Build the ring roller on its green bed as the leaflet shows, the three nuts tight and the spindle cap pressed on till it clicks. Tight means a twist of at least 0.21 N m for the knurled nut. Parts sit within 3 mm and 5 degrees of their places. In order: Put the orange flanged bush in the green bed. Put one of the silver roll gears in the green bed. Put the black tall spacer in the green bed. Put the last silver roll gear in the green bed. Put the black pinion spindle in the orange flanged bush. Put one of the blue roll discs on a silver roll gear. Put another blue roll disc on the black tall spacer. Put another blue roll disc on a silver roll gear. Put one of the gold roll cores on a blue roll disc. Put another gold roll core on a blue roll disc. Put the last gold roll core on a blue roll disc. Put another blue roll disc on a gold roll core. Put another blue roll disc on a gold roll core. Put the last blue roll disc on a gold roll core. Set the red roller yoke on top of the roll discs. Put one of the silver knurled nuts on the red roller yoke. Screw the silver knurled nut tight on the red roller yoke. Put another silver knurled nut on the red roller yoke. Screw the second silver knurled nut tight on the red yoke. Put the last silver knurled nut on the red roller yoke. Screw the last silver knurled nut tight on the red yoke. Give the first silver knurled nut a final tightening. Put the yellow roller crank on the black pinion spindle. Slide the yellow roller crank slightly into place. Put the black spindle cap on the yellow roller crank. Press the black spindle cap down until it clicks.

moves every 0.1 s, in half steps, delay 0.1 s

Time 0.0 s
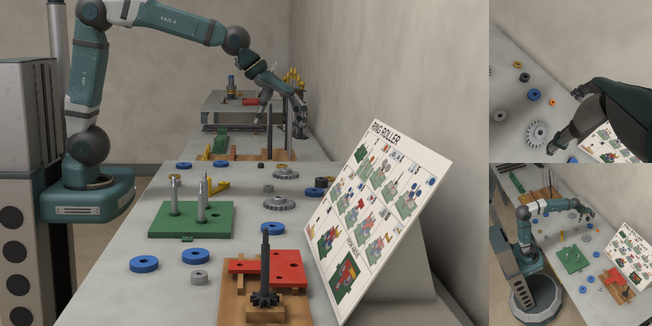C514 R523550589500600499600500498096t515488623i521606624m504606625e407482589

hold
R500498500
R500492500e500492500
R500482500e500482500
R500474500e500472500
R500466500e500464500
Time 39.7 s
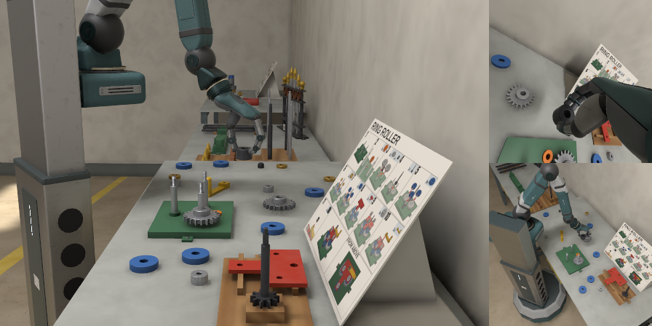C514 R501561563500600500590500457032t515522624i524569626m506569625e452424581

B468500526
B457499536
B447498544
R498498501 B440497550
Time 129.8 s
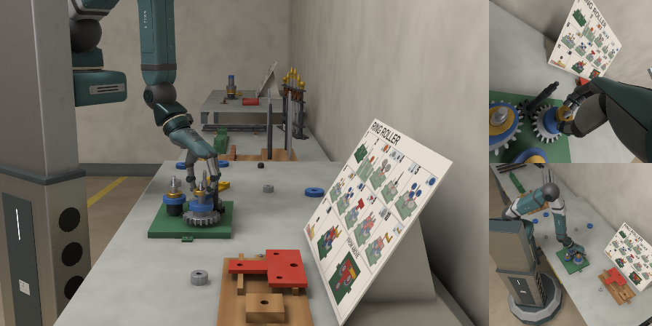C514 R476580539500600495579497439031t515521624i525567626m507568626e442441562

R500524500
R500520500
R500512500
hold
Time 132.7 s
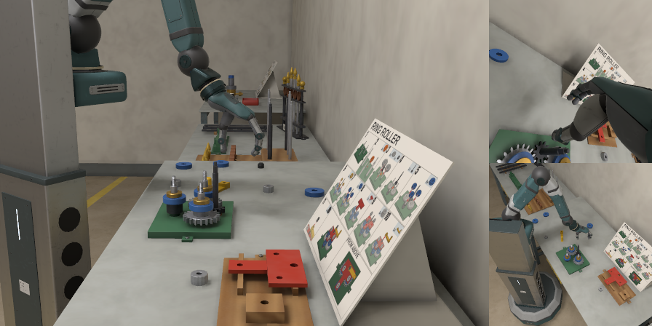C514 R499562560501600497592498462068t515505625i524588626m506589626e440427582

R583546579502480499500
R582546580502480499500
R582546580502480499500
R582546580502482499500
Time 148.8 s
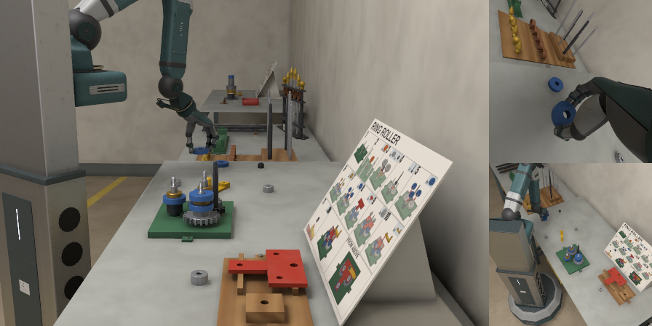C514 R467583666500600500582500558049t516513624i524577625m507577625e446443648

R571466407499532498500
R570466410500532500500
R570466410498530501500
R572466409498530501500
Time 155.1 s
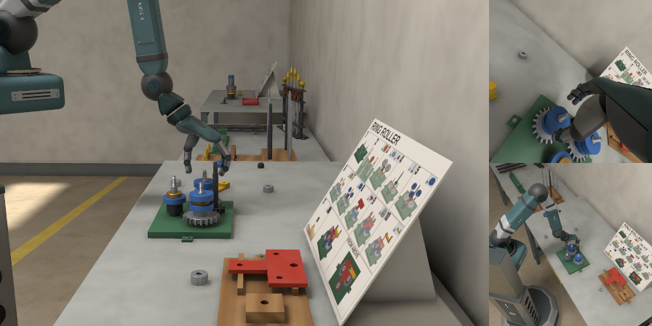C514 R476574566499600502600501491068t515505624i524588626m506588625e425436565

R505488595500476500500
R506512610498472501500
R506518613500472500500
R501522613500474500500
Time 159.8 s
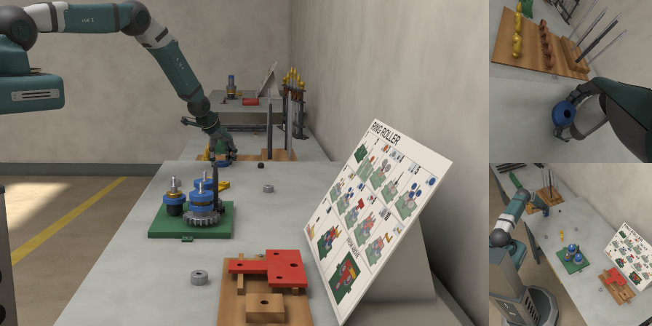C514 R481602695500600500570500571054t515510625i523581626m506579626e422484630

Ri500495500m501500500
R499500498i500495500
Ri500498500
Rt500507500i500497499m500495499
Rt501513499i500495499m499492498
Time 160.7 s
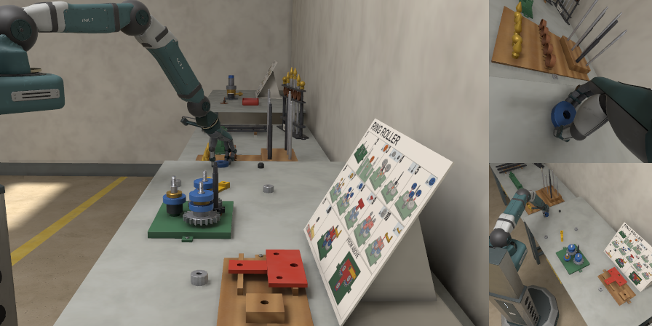C514 R480601695500600500571500571049t515511625i524576625m506575625e422483630

R491440438500506500500
R487452410500510500500
R486466392500512500500
R484476386498514501500
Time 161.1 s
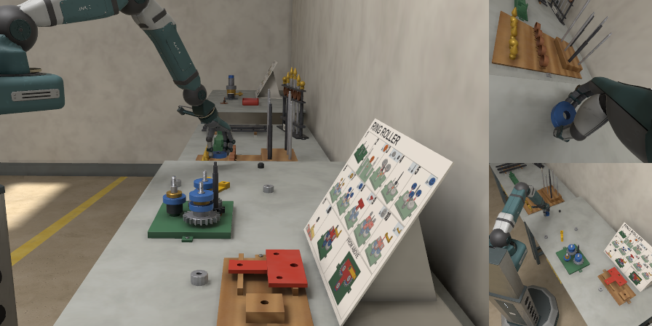C514 R479590684500600500573500568049t515511624i524575625m506574625e421467625

R483478385498514501500
R483478385498516501500
R484478382498516501500
R484478382498518501500
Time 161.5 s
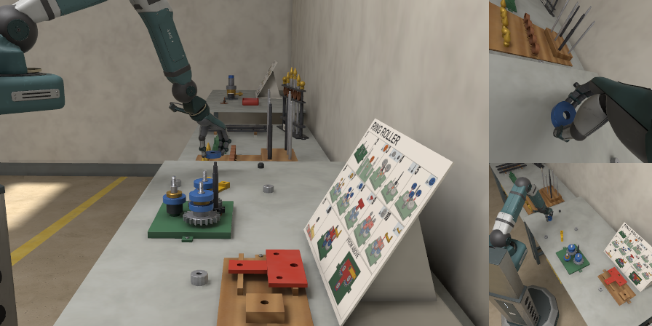C514 R475586661500600500580500560049t515511624i524575625m506574625e423455616

R484478382498518501500
R485478384500520500500
R485478384500520500500
R484478382498522501500
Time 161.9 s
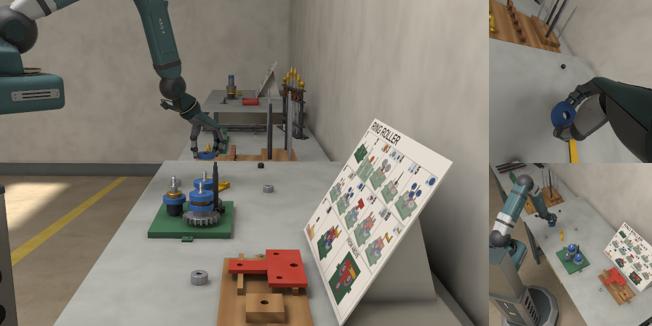C514 R471581634500600501588499548049t515511624i524575625m506574625e424444602

R484478382498522501500
R484478382498524501500
R486478381498526501500
R486478381498528501500
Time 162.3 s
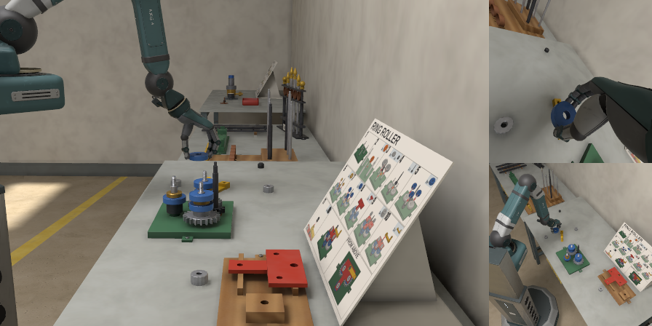C514 R468577614500600500594500535049t515511624i524575625m506574625e423439593

R486478381498528501500
R486478381500530500500
R485478379500532500500
R484478377498532501500t500517498
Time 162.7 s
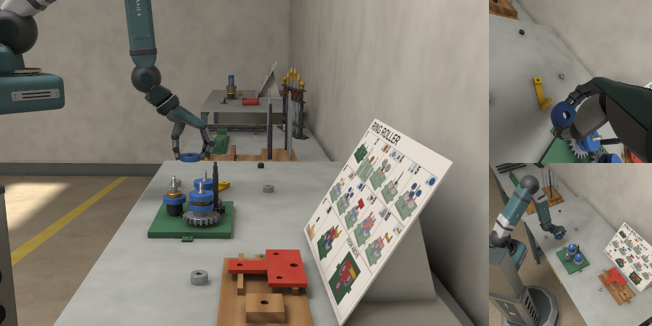C514 R465573591500600501599500516049t515511624i524575625m506574625e422433580

R485478379498532501500
R485482384498532501500
R485490391498530501500
R488502408497526499500
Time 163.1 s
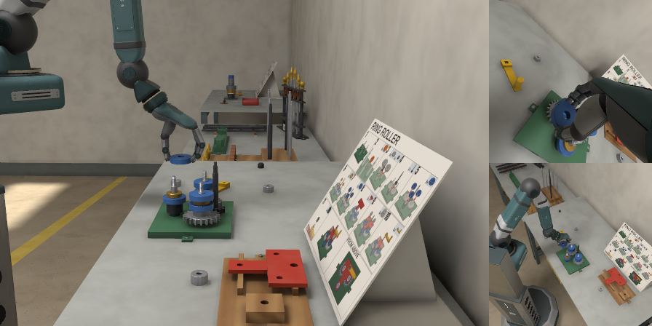C514 R461569568500600501600500493049t515511624i524575625m506574625e418429566

R490514427499520498500
R493516453498512501500
R497508476
hold
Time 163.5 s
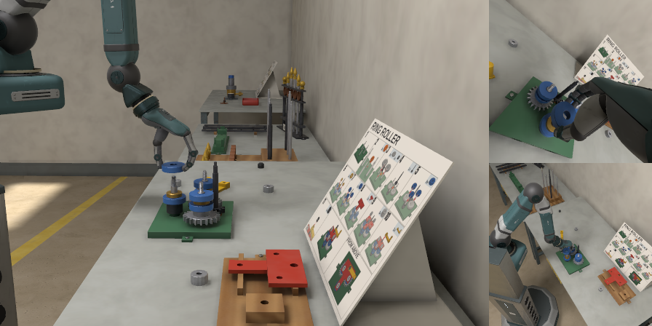C514 R459570553500600501598500479049t515511624i524575625m506574625e419430558

hold
hold
R502510499498498501500
R502520499499498503500
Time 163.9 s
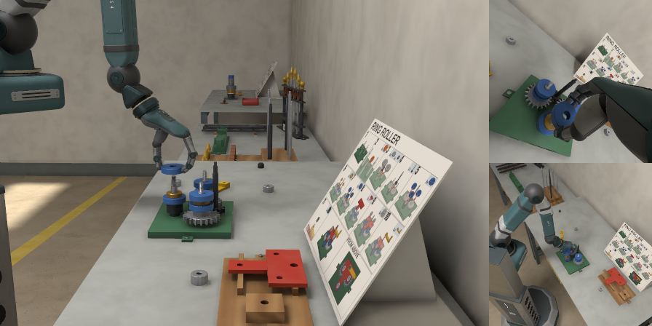C514 R459571552500600500598500479049t515511624i524575625m506574625e419431557

R503530501499498503500
R502532499
R500534500
R500532500
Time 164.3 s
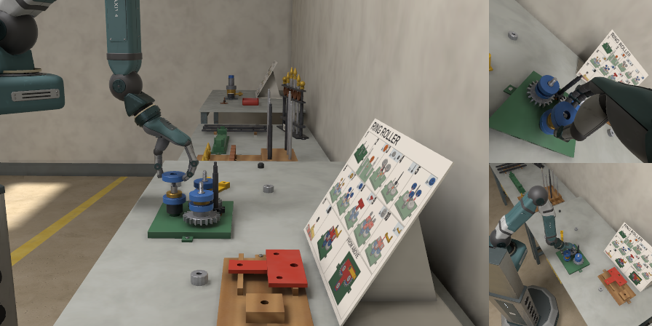C514 R459576552498600499598502480049t515511624i524575625m506574625e423435556

R498528501
R500520500
R500510500
hold
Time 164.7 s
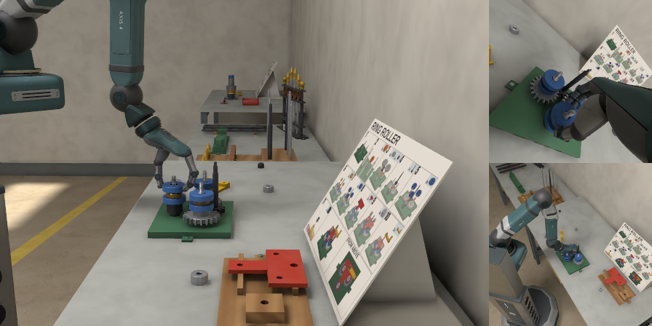C514 R459582552498600499598502480049t515511624i524575625m506574625e428441555

hold
hold
Rt500509499i500496499m500496499
Rt500501500i500499500m500499500
Rt500498500i500502500m500502500
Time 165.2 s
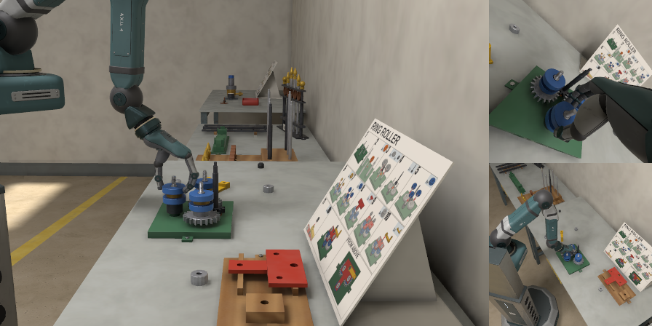C514 R459583552498600499598502480049t514510624i524575625m506575625e428442555

Rt500496500i500504500m500504500
Rt500491500i500513500m500514500
Rt501482499i500524500m500525499
Rt501482499i500522500m500527500
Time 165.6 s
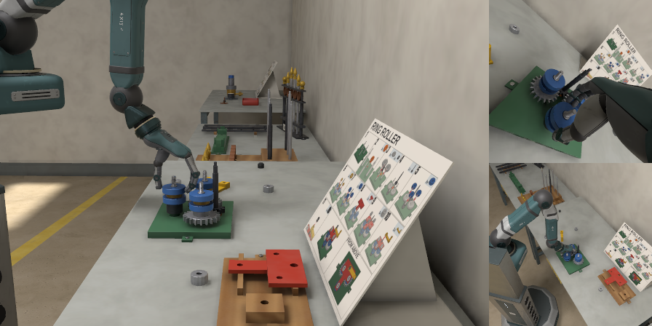C514 R459583552498600499598502480073t515500625i524589626m507589626e428441555

Ri500517498
Rm500508500
Ri500504499
Rm499502499
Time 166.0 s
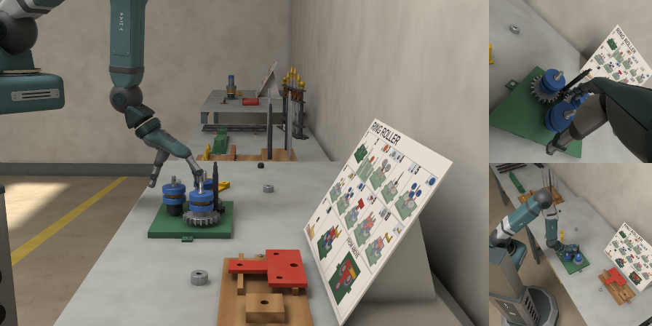C514 R459583552498600499598502480096t515488623i524605624m507605626e428441555

Rm499502499
hold
hold
Rm499502500
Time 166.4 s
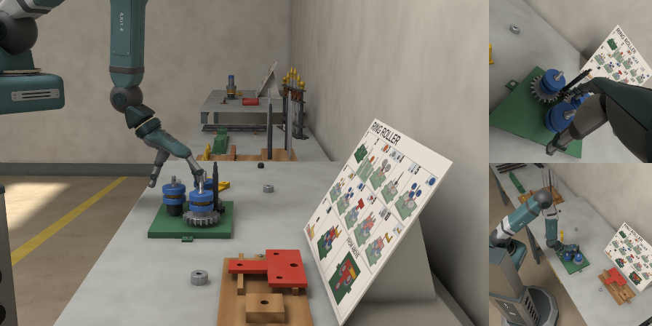C514 R459583552498600499598502480096t515488623i524606624m507606625e428441555

hold
hold
hold
Rm498501500
hold
Rm498500500
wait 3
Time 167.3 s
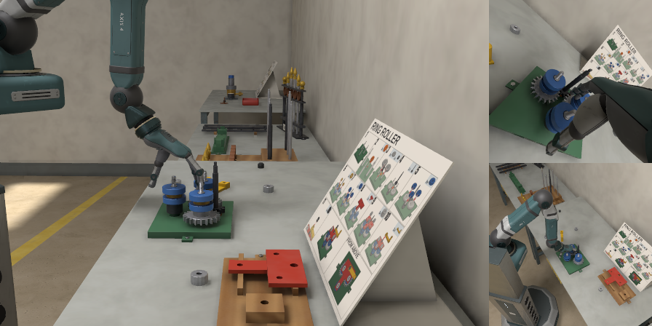C514 R459583552498600499598502480096t515488623i524606624m506607625e428441555

hold
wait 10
Rm499500499
hold
hold
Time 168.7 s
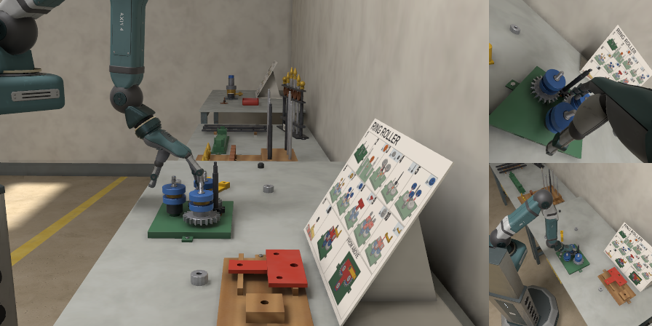C514 R459583552498600499598502480096t515488623i524606624m506606625e428441555

Rm499501500
hold
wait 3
Rm499502500
hold
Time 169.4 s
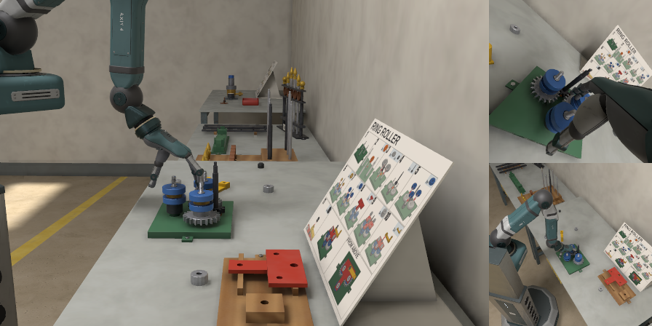C514 R459583552498600499598502480096t515488623i524606624m506606625e428441555

hold
hold
Rm499501500
hold
hold
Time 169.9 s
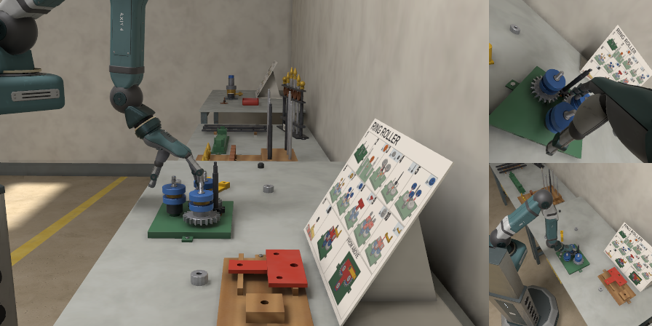C514 R459583552498600499598502480096t515488623i524606624m506606625e428441555

R499486498
R499462498
R504436491500504500500
R515420478502508499500
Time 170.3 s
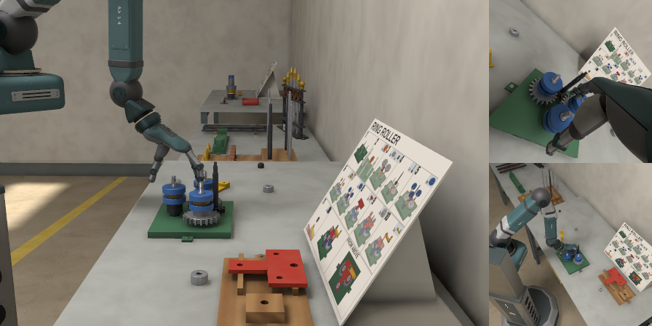C514 R459578552498600499598502480096t515488623i524606624m506607625e426438556

R530434457503516498500m501500500
R549468429505524497500m501499500
R562502412507528496500
R567520405507528496500
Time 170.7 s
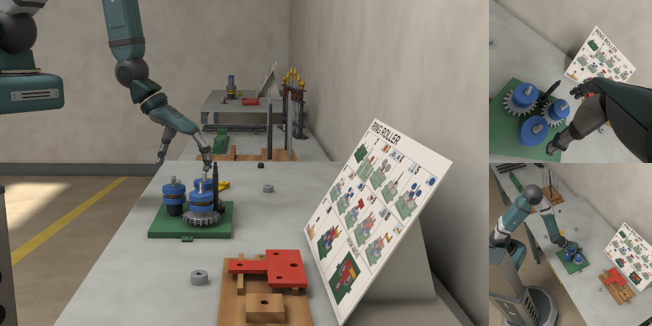C514 R467567542500600502595501467096t515488623i524606624m506607625e416429554

R564526404507528496500
R563528405506526494500
R563530405506524494500
R563532405506524494500
